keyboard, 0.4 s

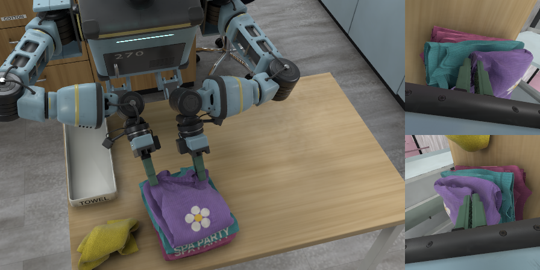R -122 952 679, 30 62 -73, -23 79 57, 2. L 4 966 710, 20 84 -51, 31 -55 -78, 8. Base. Camera 1828, 1 75 66, 100 -1 0

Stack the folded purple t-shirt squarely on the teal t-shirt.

R> a2 f3 w7 x1 L> x4
